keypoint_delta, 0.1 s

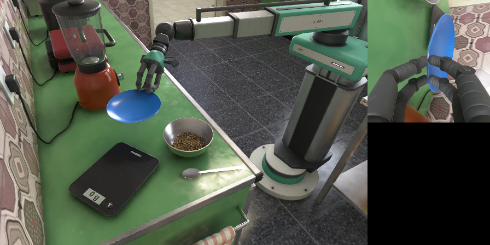R -136 480 739, -27 53 -81, -16 -85 -50, 0, tips 18 -5 145, 18 7 146, -18 6 146, -18 -7 146. Camera 598, 0 65 76, 100 0 0

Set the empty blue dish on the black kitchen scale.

R497499451499498499499498499t500520488i500468479m500472482r500531481
